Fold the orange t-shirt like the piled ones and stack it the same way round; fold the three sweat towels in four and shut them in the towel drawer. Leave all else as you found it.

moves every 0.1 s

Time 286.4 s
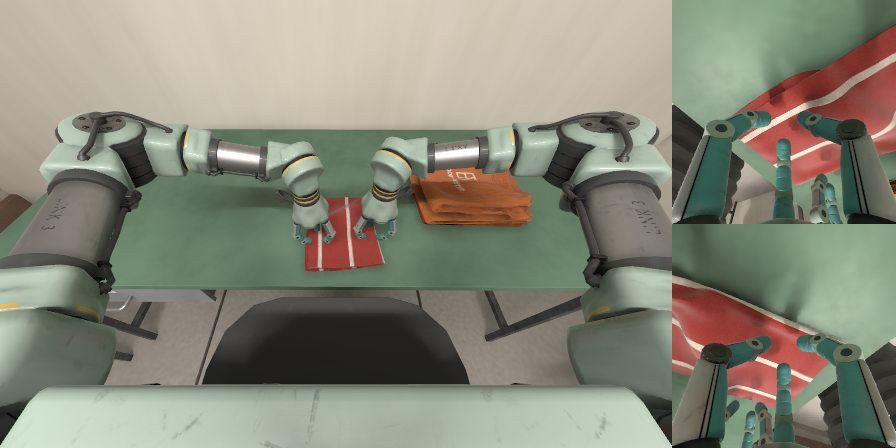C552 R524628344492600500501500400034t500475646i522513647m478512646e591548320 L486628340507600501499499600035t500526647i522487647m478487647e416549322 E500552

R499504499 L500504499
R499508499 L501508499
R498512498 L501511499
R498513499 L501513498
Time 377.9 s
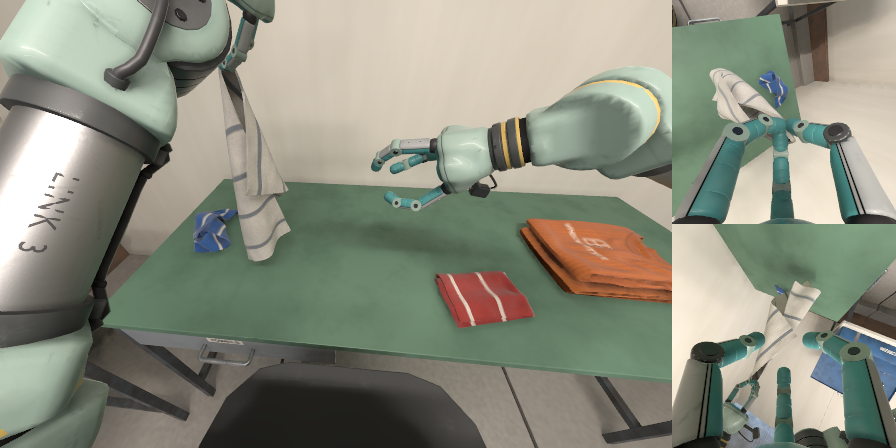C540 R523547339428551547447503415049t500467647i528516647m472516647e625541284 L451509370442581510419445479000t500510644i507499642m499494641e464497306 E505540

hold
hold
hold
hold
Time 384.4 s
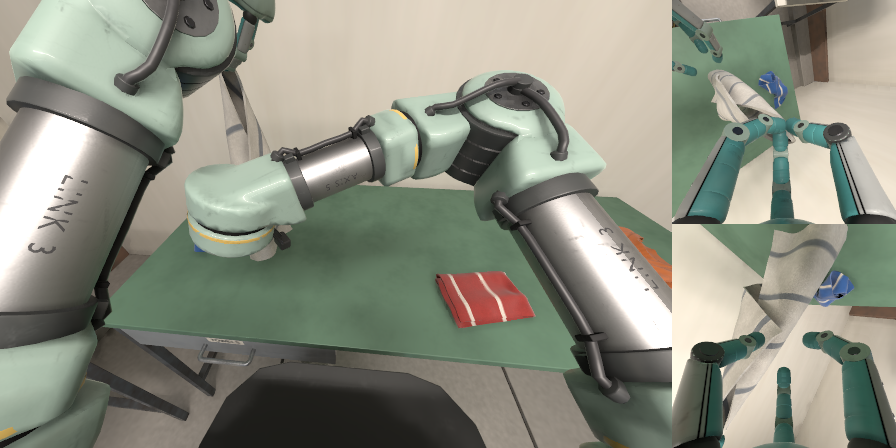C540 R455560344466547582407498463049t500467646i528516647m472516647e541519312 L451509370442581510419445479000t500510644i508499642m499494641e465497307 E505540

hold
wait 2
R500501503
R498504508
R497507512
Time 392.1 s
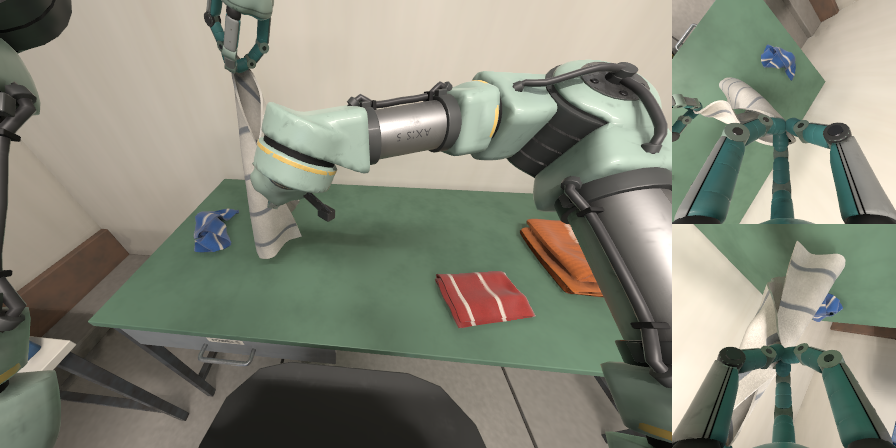C540 R471556347464560572412503453000t500493642i502503640m492504644e560517312 L456510371458585532422449535000t500510644i507499642m498494641e442487300 E505540

R524484486496496496500i476484477 L508499499496521499500
R524483486496497496500 L508499499497521499500
R523483486496497496500 L508499498497521498500
R522483486496497496500 L507500498497521499500
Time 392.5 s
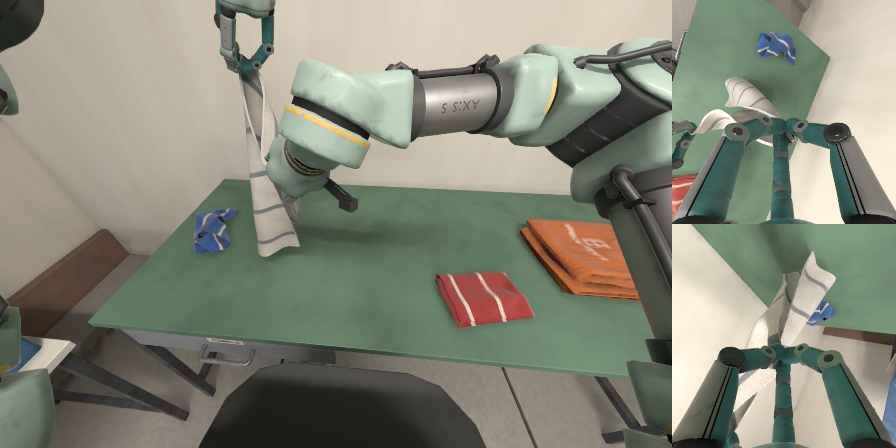C540 R478551343464564568414505449000t500493642i501503640m492504644e568514309 L458510371468587537432451555000t500510644i507499642m498494641e436487299 E505540

R521484487496496496500 L507500498496521499500
R521484488496496496500 L507500499496521499500
R520484489496496497500 L508500499496521498500
R519484489496497497500 L507500499497521499500
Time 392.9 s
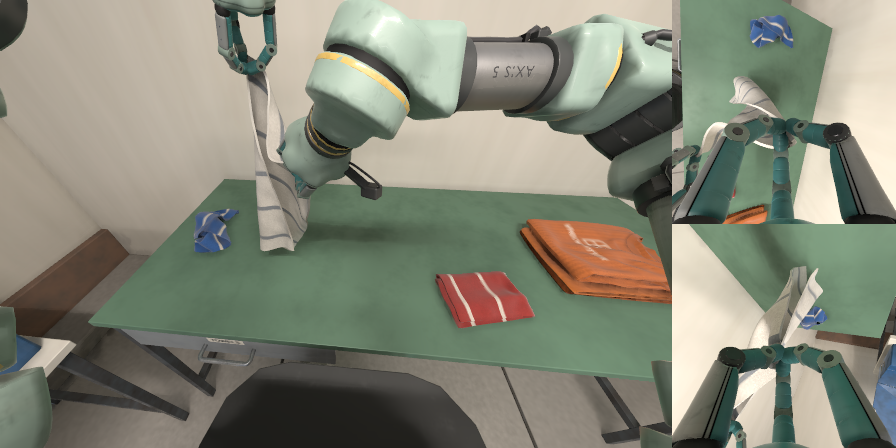C540 R485546339464569563416506445000t500493642i501503640m492504644e575511306 L461511371478589540447455572000t500510644i507499642m498494641e432488300 E505540

R518484489495497497500 L507500498497521500500
R517484490495498496500 L506500498498521501500
R517483490495499496500 L507501497498521501500
R516482490496499496500 L508501498499522502500
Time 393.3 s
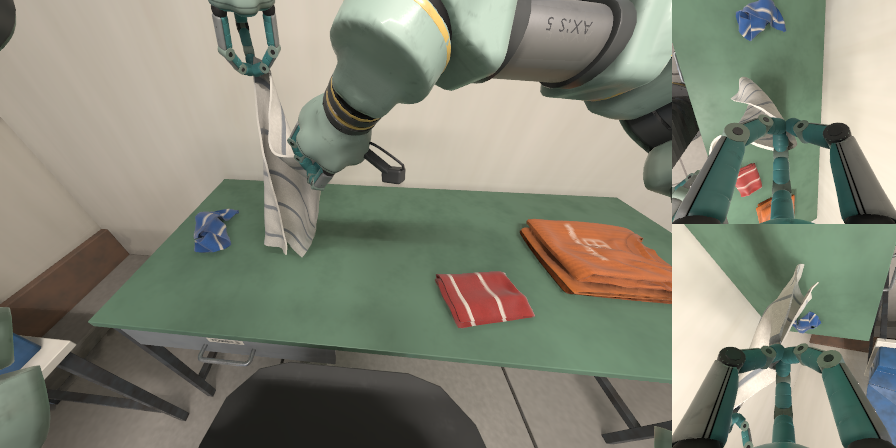C540 R491542336466574558418507443000t500493642i501503640m492504644e580508303 L463511371487590541466457583000t500510644i507499642m498494641e428490300 E505540

R516482491495499496500 L508502498499522502500
R517481491495499496500 L508502498499522502500
R517481491495499496500 L508503498499522502500
R517481491496499497500 L508503498499522502500
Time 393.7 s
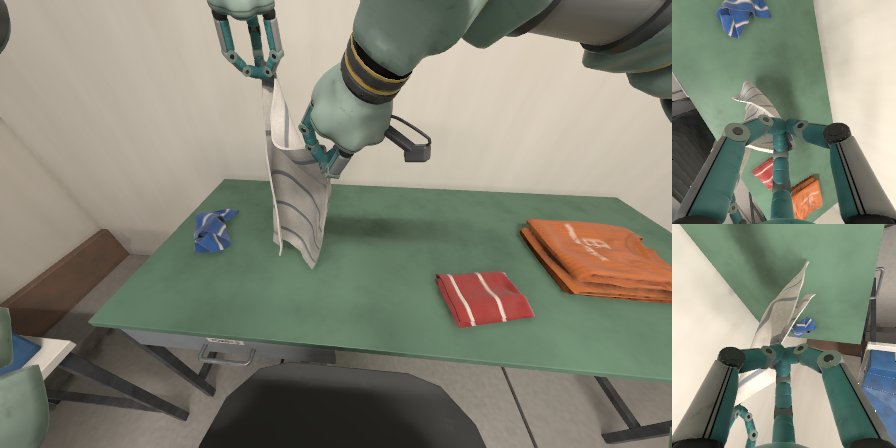C540 R496536334468578554419507442000t500493642i501503640m492504644e583504300 L466513371496590542489457590000t500510644i507499642m498494641e425491300 E505540

R516480491496499497500 L508504498499522502500
R516480491496499497500 L508504498499522502500
R516480491495499496500 L508504498499522502500
R515481491495499496500 L507504498499521502500
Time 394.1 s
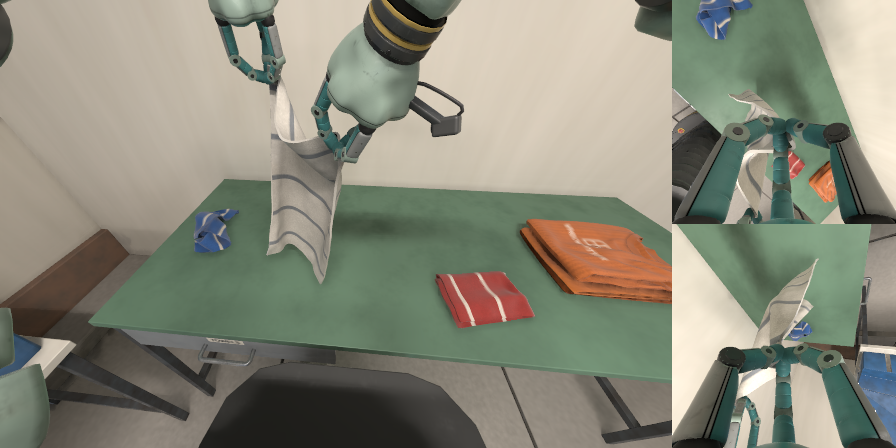C540 R501530331471582549420507440000t500493642i501503640m492504644e585501296 L469514371504591541512459590000t500510644i507499642m498494641e423493302 E505540

R515482492495499496500 L507504498499522502500
R514482492495499496500 L507504498499522502500
R513483493496499496500 L507504498499522502500
R513483493496499496500 L507504499499522502500
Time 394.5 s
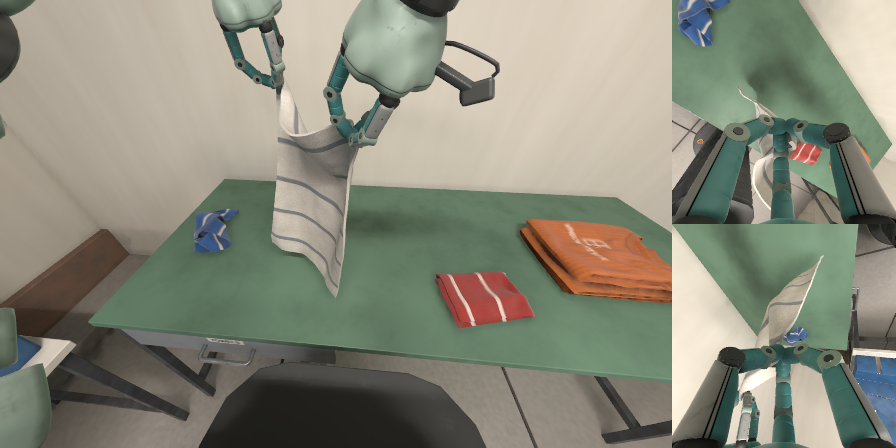C540 R506525329474586545421508439000t500493642i501503640m492504644e587497292 L471516371512592538535460585000t500510644i507500642m498495641e422495303 E505540

R512485493496499496500 L506503499499522502500
R511485493495499497500 L506503499499522502500t500474482
R510487494495499497500 L505503498499521502500
R509488495495499497500 L505503498499521502500
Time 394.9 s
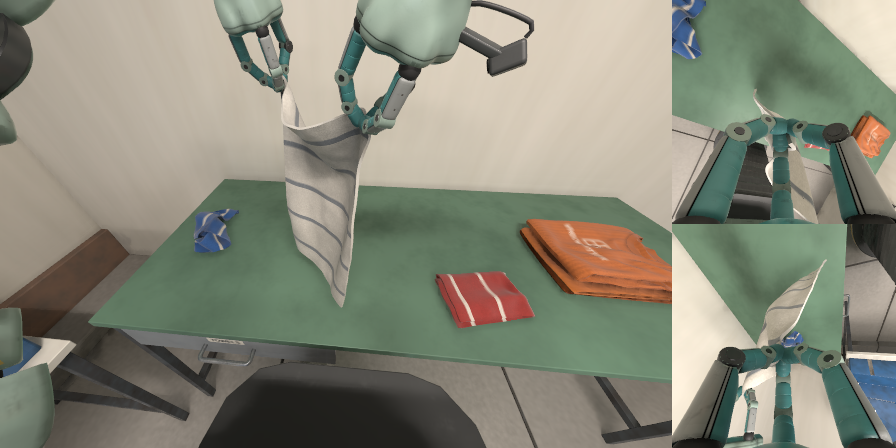C540 R510521327476589540422507438000t500493642i501503640m492504644e587494289 L473518371518593533556462574000t500509643i506501641m499494641e422496304 E505540

R507490496496499496500 L504502498499522502500
R506491496496499496500 L503501499499521502500
L502500499499515502500
R502496497 L501499499500508501500
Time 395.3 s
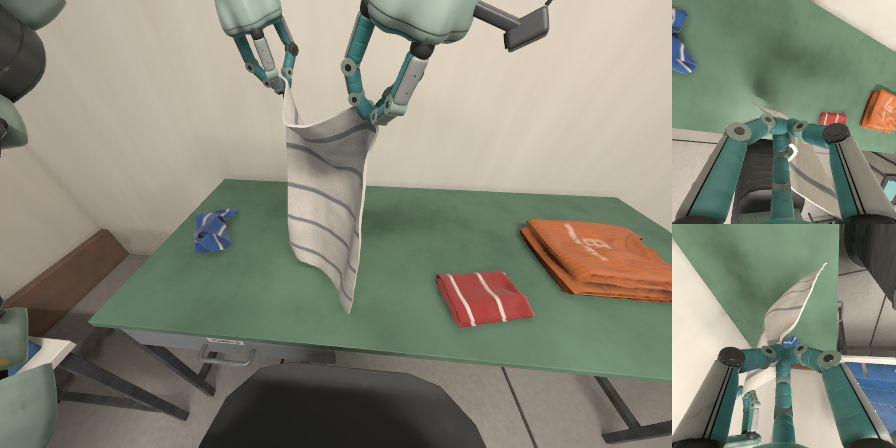C540 R511518326479591536423508437000t500493642i501503640m492504644e586492287 L474518371523593528571465561000t500509644i506501641m499494641e423497305 E505540

L501499498
hold
Rm532483470
hold
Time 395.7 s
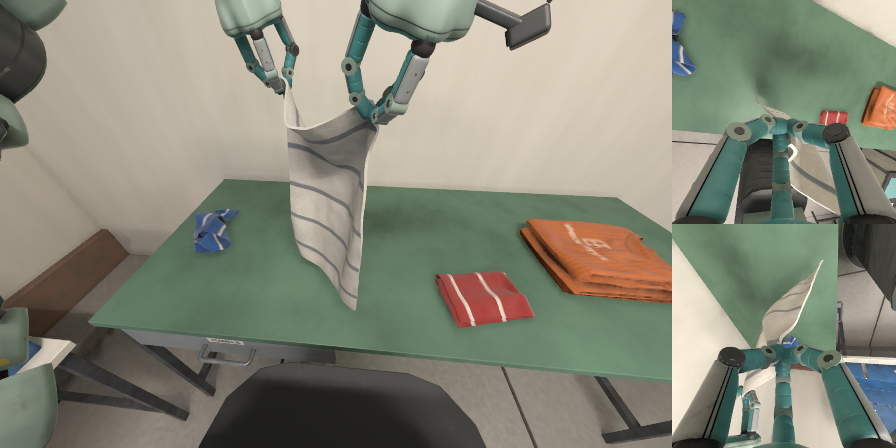C540 R511518326480591536423508437000t500493642i501503640m492503644e585491287 L474518370523593528572465560000t500509644i506501641m499494641e423497305 E505540

hold
hold
L501498498
hold
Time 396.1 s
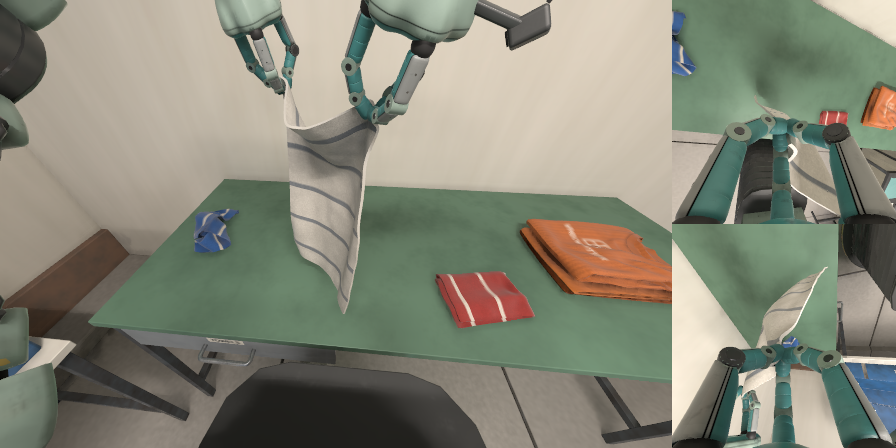C540 R511518326480591536423508437000t500493642i501503640m492503644e585491287 L474518370523593528572465560000t500509644i506501641m499494641e423497305 E505540

hold
hold
L501499499
hold
